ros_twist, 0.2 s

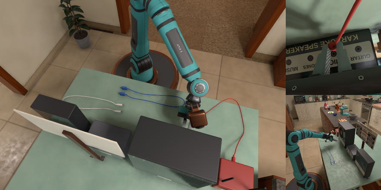R 585 407 48, 82 0 -58, -1 100 0, 14. Camera 903 339 881, -47 -20 -86, -31 95 -4

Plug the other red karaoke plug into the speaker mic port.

twist: {linear: {x: 0.009, y: -0.009, z: 0.011}, angular: {x: 0.00, y: 0.00, z: 0.00}}
gripper: {position: 0.000}
